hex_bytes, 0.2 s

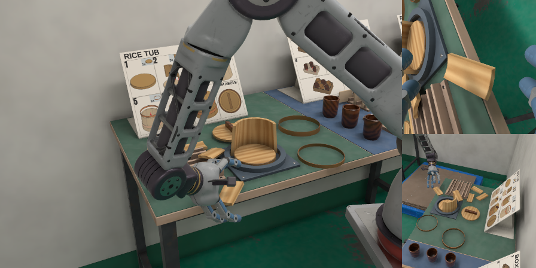R 44 516 748, 55 59 59, -7 74 -67, 111, tips 18 -63 147, 18 63 147, -18 63 146, -18 -63 146. Camera 562, -2 44 90, 100 5 0

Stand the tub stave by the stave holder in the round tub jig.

80C8BD7FBB917029011FA800800800800800800800800800800800800
